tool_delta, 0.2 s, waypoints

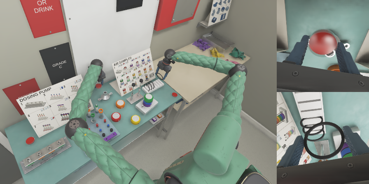R 311 978 1066, -16 98 -15, 71 1 -71, 75. L -199 1026 942, 0 100 0, 82 0 58, 53. Base. Camera 1152, 9 75 66, 99 -12 0

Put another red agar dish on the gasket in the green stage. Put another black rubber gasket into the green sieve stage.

R479514476498518495497 L478503468500499500495 B500500500
